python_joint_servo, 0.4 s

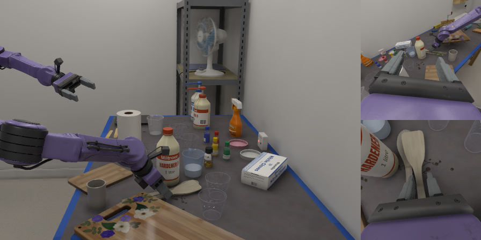R joints 104 73 55 99 55 44 30, 593 -419 834, 58 -2 -82, -3 -100 0, 33. L joints 125 58 59 129 108 0 -26, 476 8 1108, 42 -89 -20, -87 -33 -36, 83. Torso joints 705. Camera 97 -1255 1391, 53 79 -30, 84 -55 1
right.servo_j([1.808, 1.280, 0.964, 1.727, 0.957, 0.769, 0.526])
right.gripper.move(0.033)
left.servo_j([2.185, 1.008, 1.029, 2.250, 1.881, 0.008, -0.450])
left.gripper.move(0.083)
torso.move(0.705)

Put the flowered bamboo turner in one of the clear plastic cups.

right.gripper.move(0.026)
left.servo_j([2.188, 1.008, 1.026, 2.251, 1.881, 0.006, -0.449])
